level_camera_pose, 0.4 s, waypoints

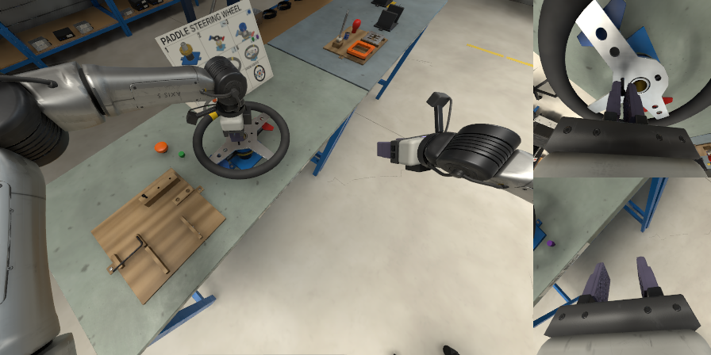R 329 381 284, -13 76 63, 98 0 21, 44. L -88 419 356, 0 100 0, -7 0 100, 9. Base. Head 0 63. Camera 565, 0 89 45, 100 0 0
R582595321487576563598500521044 L478605339500600500493500600009 B500500500 E500500

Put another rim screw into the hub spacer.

L478607339500600500493500600000
